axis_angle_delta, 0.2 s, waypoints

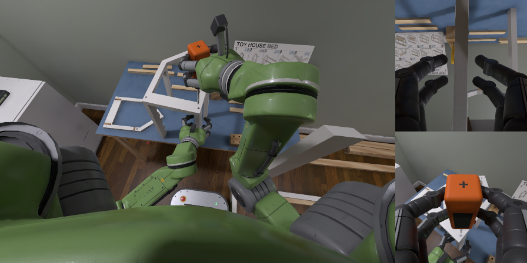R 414 49 540, 74 49 -46, 57 -82 3, 34, tips 19 -22 144, 18 28 147, -18 27 146, -18 -24 144. L 412 48 243, 85 -7 -52, 9 100 0, 38, tips 19 27 147, 18 -27 146, -18 -28 146, -18 27 146. Base. Camera 93 9 813, 44 6 -90, 13 -99 0

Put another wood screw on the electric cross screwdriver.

right position: 0.0 0.0 0.0; rotation: 0.37 -0.93 0.08 0.1; gripper: 1.9; thumb: 0.0 3.6 -2.0; index: 0.0 -5.6 -3.9; middle: 0.0 -5.4 -3.7; ring: 0.0 5.0 -3.1
left position: -0.1 -0.1 0.0; rotation: -0.09 -0.99 -0.14 0.1; gripper: 4.2; thumb: 0.0 0.1 0.0; index: 0.0 -0.2 0.0; middle: 0.0 -0.1 0.0; ring: 0.0 0.3 0.0
base: 0.0 0.0 0.0
